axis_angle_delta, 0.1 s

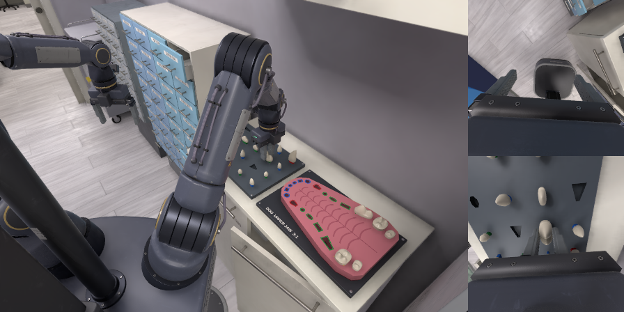R 469 -366 815, 0 0 -100, 67 -74 0, 23. L 456 134 955, 0 0 -100, 0 -100 0, 110. Base. Camera -257 -352 1454, 74 11 -66, 11 -99 -4

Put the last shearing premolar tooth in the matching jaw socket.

right position: -0.1 0.0 1.6; rotation: -0.55 -0.79 0.28 0.1; gripper: 0.0
left position: 0.0 0.0 0.0; rotation: -0.44 -0.90 0.01 0.1
base: 0.0 0.0 0.0
